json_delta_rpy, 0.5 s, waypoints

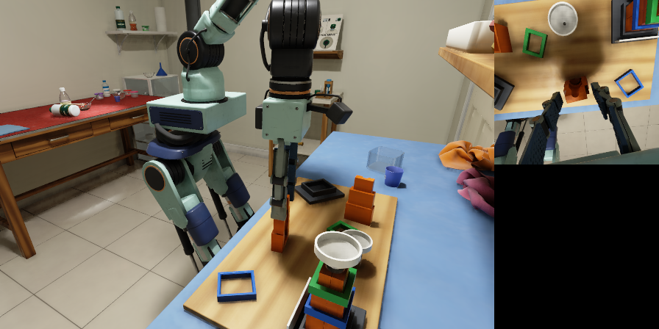R 413 -343 111, -1 -1 -100, 9 -100 1, 58. Camera 547 -771 369, -40 83 -39, 90 43 -2

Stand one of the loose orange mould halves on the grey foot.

{"arm": {"position": {"x": 0.1, "y": 0.2, "z": 0.7}, "rotation": {"roll": 0.0, "pitch": -0.1, "yaw": 0.0}, "grip": 0.13}}
